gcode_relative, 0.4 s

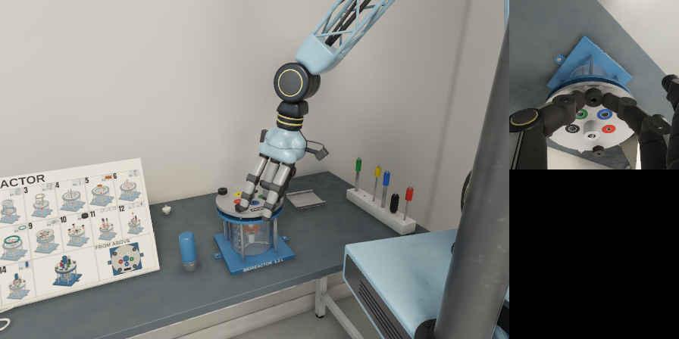R 407 307 190, 8 17 -98, -74 67 6, 19, tips 0 -23 175, 30 94 176, 0 19 177, -30 94 176. Base. Camera -278 473 535, 92 -15 -37, -18 -98 -4

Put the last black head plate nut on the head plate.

G91 G1 X0.0 Y0.0 Z0.0 A0.0 B0.0 C0.0 S23.3
M100 (thumb) 0.0 -15.6 3.9
M100 (middle) 0.0 23.4 8.1
